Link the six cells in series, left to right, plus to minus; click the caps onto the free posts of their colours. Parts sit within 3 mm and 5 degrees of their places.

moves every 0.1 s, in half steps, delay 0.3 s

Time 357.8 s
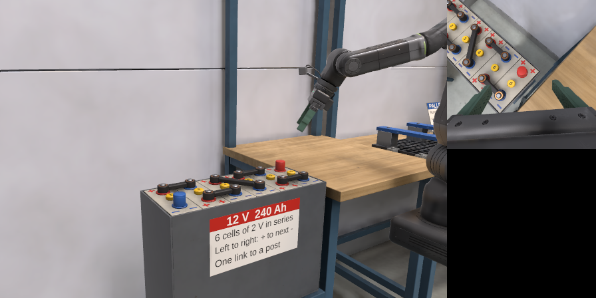C513 R561549538451587509519500598110e674464516

hold
hold
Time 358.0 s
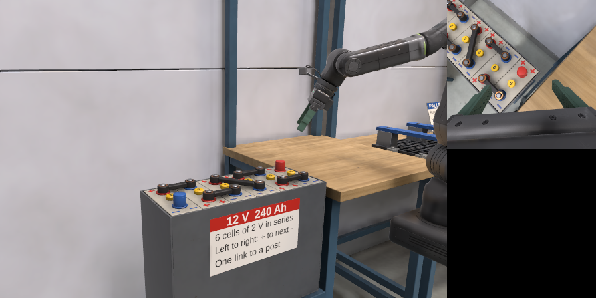C513 R561549538451587509519500598110e674464516

hold
hold
hold
hold
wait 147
done
